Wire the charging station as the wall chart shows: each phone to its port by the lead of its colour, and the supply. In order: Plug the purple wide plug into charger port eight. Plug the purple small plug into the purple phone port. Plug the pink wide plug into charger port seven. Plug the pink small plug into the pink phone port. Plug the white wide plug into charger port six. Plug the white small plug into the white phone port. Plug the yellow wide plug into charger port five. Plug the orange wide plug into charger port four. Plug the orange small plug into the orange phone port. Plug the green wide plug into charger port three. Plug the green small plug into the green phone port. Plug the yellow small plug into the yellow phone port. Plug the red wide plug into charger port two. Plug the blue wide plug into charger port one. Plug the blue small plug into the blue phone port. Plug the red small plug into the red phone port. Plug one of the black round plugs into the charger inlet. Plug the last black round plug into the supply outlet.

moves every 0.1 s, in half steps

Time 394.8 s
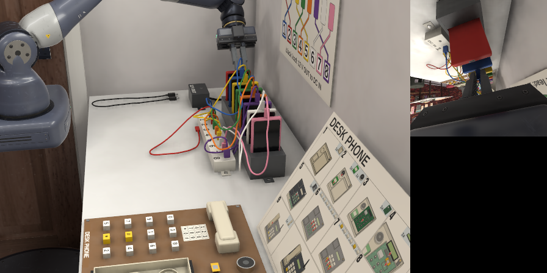C526 R529644639512569429599499516011e453572644

R500500496500502500510
R500498496
R500498498502500498500
R498496498
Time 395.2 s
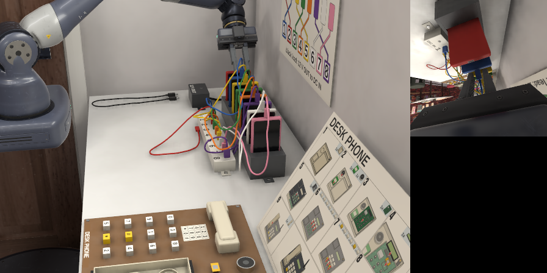C526 R530644639512569429599498515021e453573644

hold
hold
hold
R496488508500500500497
R491476522
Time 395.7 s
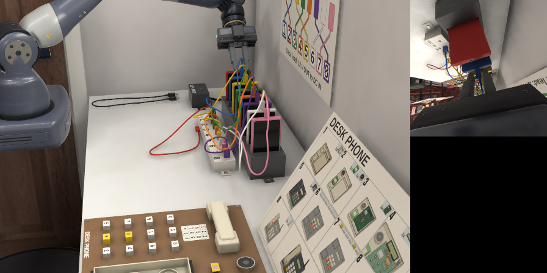C526 R529643639512569429599498515018e452572644

R476456539500494500500
R460442550500488496500
R440438545497480486500
R429450523497474476500
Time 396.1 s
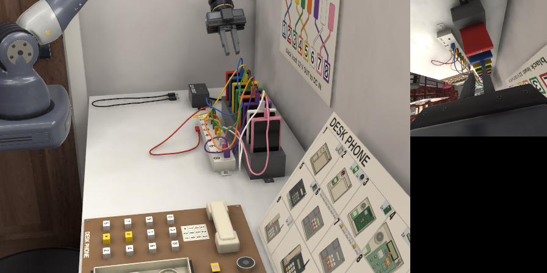C526 R522633649521568430597494524018e443561647

R430464491504470466500
R440480459514470463500
R451496432526476465500
R458506418538480464500
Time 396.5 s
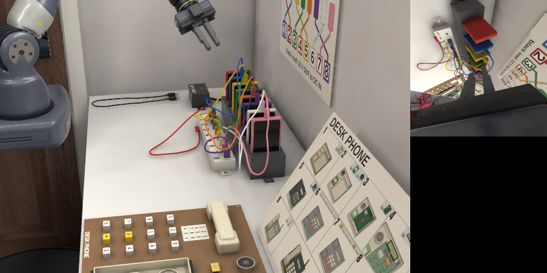C526 R509628642554564445584465542018e423539636

R464514414547486470500
R464520414553492478500
R466526419557500487500
R467530425558504493500
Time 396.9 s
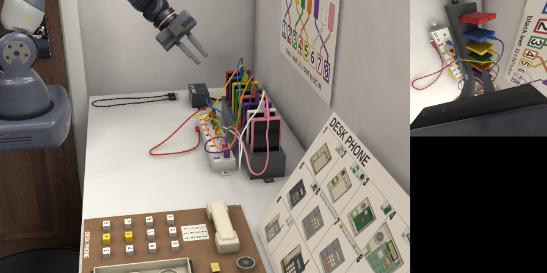C526 R502631626568567471573440531018e410528618

R471532437552508500500
R476532449546510504500
R480530459540510506500
R480528463536512506500
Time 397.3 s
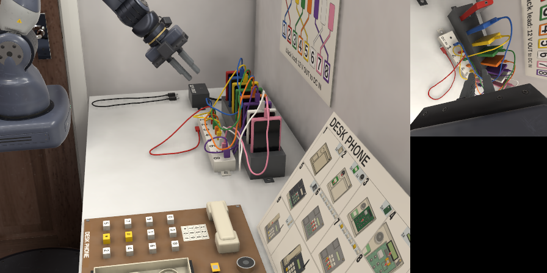C526 R496638614566575494575434502018e407527609

R484528465534512506500
R484530467532512509500
R483530469535512512500
R480530467539514516500
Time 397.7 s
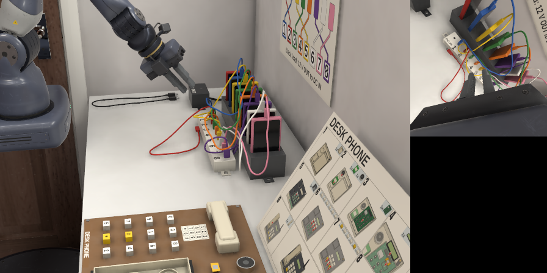C526 R492645606561579510578443476018e411528603

R480536461543516518500
R480540459547516520500
R480544459551518524500
R484548459549516526500
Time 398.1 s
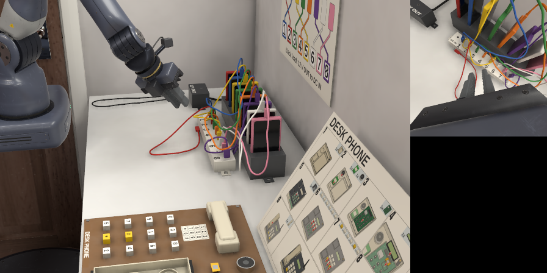C526 R488654597551580532580469449018e420533592

R497560468543512526500
R511572479537506524500
R524566499523500517500
R531554511510496508500
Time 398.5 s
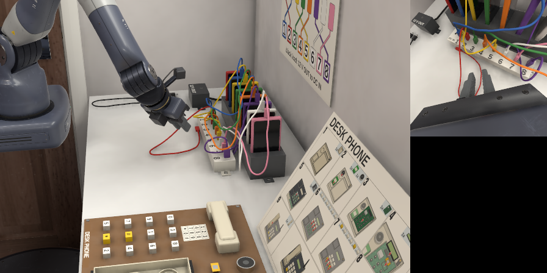C526 R489668593539577551580499440018e435546579

R525536517504496502500
R517522511
R508508506
hold
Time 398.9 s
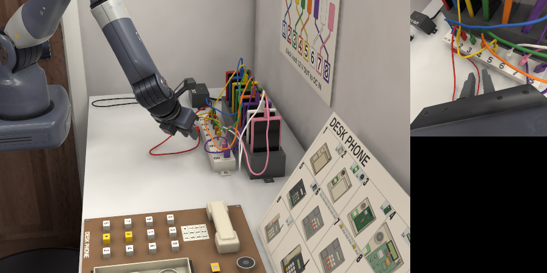C526 R493673595537576553581501442018e441551579

hold
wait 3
R498500502
hold
hold
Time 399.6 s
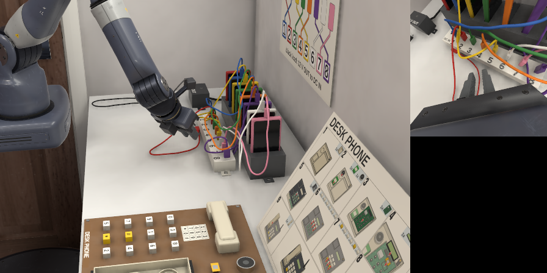C526 R494673596537576553581500442018e441551579

hold
R500504504
R502512508498500500500
R505522516496500502500
R505530520496500502500
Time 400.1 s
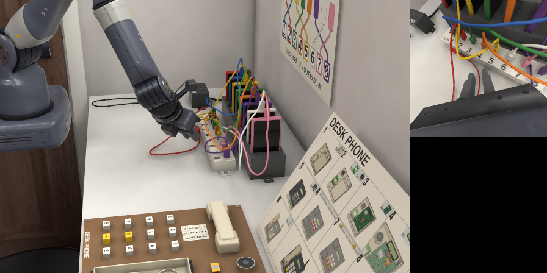C526 R494676597537577552581500442018e443553580

R505532518496500502500
R505528512
R504522508
R500518506
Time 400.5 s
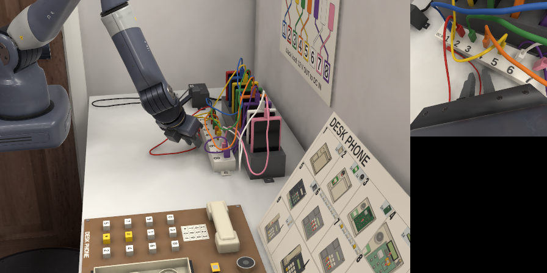C526 R496682600536579550581500442018e448557581

R500512504
R500508502
hold
hold
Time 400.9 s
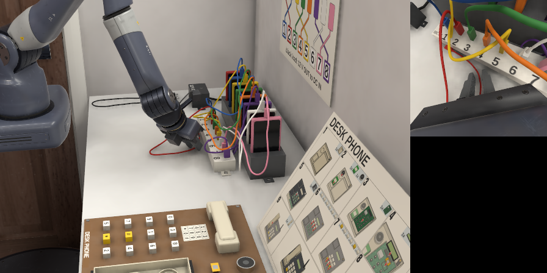C526 R496684601536579550581500442018e449558581

R500500500498500500482
hold
R500500500500500500500
hold
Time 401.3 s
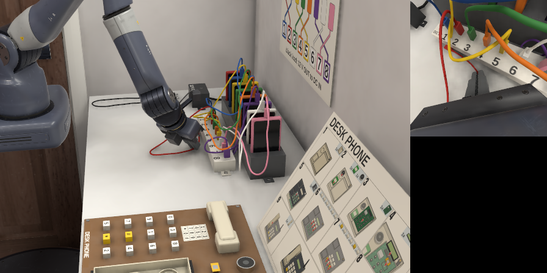C526 R496684601536579550581500442002e449558581

hold
hold
R492496502
R484490503500504500500
R470486493500514500500
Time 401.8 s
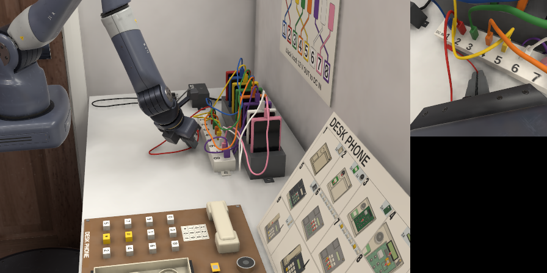C526 R494683601537579549580500440002e448557582

R459486478500526500500
R454490462500536500500
R454494452500544500500
R452496450500548500500
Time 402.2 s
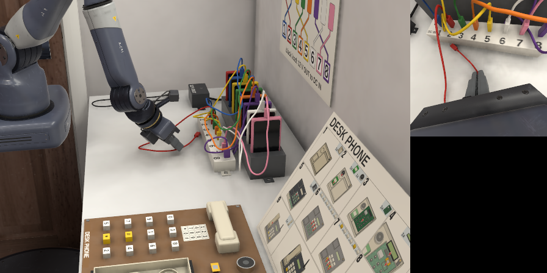C526 R484681593550579537559500420002e442552578

R452498452500548500500
R448500452500548500500
R448500454500548500500
R446502460498546500500
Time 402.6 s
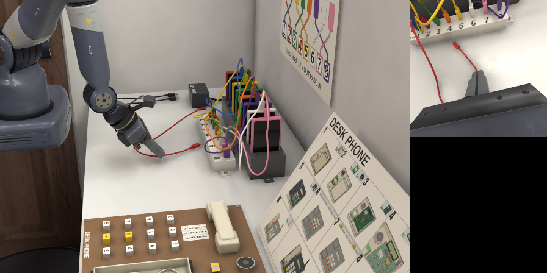C526 R473681583560578517527500404002e438551574

R448504466498540502500
R457506472500530502500
R467510479500516500500
R479512489500508500500
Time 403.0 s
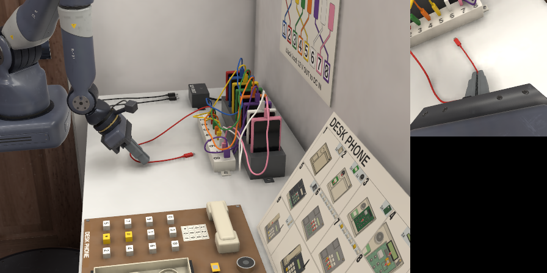C526 R464683578561579505509500400002e438552569

R492510496
R498506500
hold
hold
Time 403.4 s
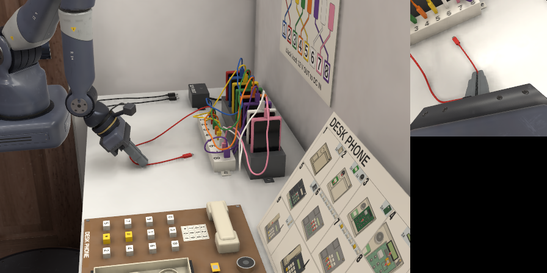C526 R464684577561579505508500400002e438554568

R500498500500500500519
hold
hold
hold
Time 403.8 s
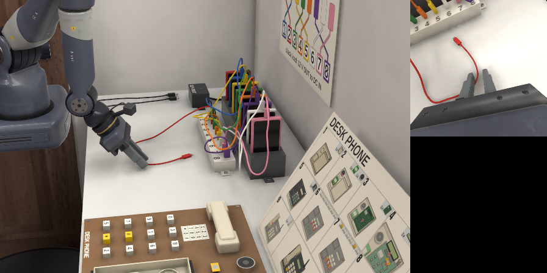C526 R464684577561579505508500400021e438554568

hold
hold
R500488500
R504472502500500498500
R518452505498498496500
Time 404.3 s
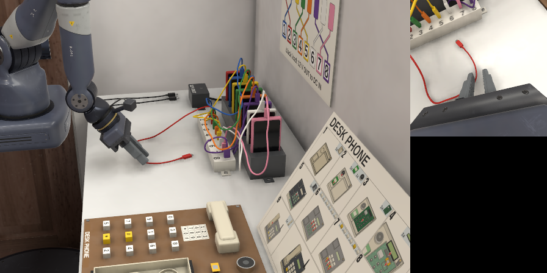C526 R465680577562579505508500400021e436551570

R539436510498492492500
R553434516503480486500
R559440519507466484500
R561448519505456484500
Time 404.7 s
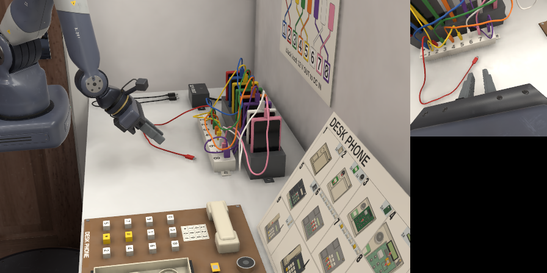C526 R477667581567572519526500404021e428541577

R559458521501454488500
R551478524500456494500
R547496524498458500500
R535520516500474502500
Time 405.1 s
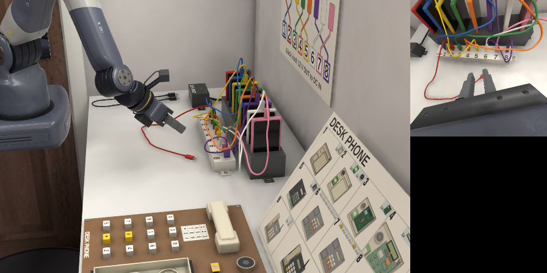C526 R488663586560570538555499416021e428542577

R523534513500488502500
R510530508
R504518504
R500508500
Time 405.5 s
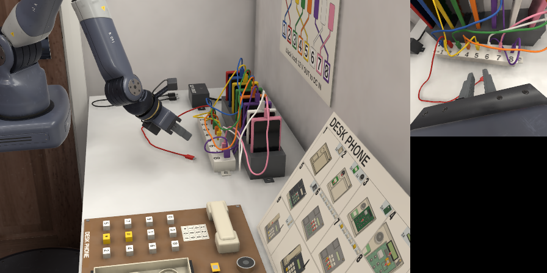C526 R490669587558571540557499418021e435547576

hold
hold
hold
R492488504
R484476509
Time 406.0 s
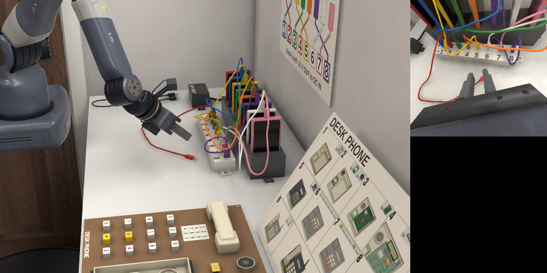C526 R489669587558571540557499418021e434546576

R471462517502504500500
R461454524504512498500
R467458520506528496500
R480472509508544496500
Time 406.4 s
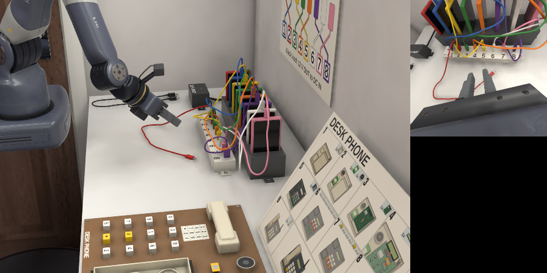C526 R484661591562569537551500414021e426538582

R492488504506548498500
R500498502502546500500
R508508498500542500500
R514514491500542502500
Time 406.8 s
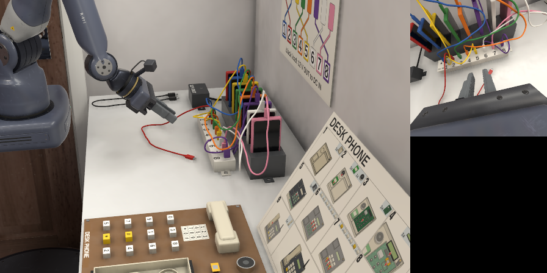C526 R483659592573567513515502401021e426537589

R515518487498540504500
R515520487498540504500
R516518489498538504500
R516518489498532504500
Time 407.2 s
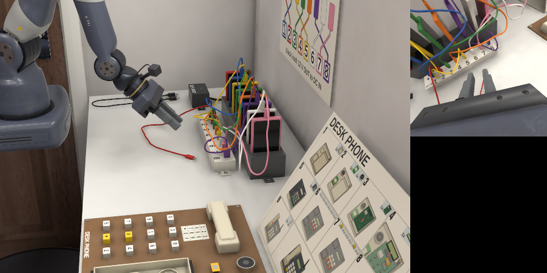C526 R487663589571570491486501401021e432539597

R518522491500522504500
R522526491500512502500
R520522491500506500500
R514514495500502500500
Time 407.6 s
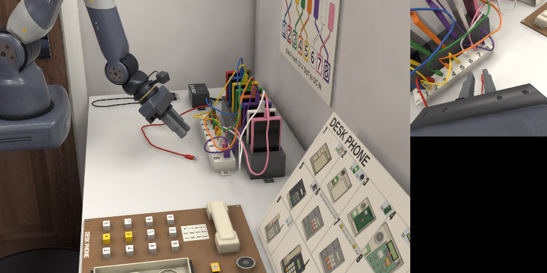C526 R491668587569571483475501403021e438543599

R506506498
hold
hold
hold
R500506500500502500500
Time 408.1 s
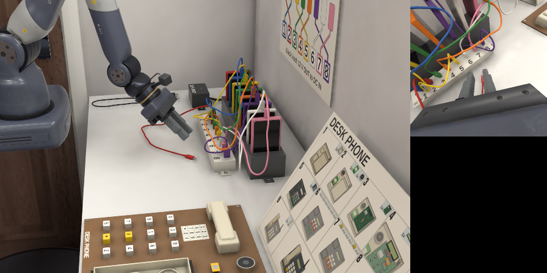C526 R492669587568571483475500403021e439544599

R500514500500508500500
R502524500500516500500
R500530498500524500500
R498532498500528500500
